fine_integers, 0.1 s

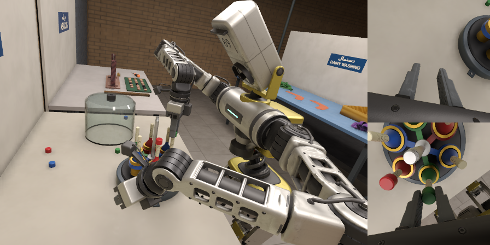R 300 -42 226, 0 0 -100, -51 -86 0, 22. L 474 202 172, 32 -56 -77, -87 -50 0, 30. Base. Camera 525 645 571, -32 -86 -39, -95 28 16
29968,-4167,22582,-30288,8226,34,2187,47437,20163,17158,23071,-13387,8409,2983,0,0,0

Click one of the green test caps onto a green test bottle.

29977,-4160,21590,-30285,8218,39,0,47445,20163,17130,23051,-13385,8408,2983,0,2,1
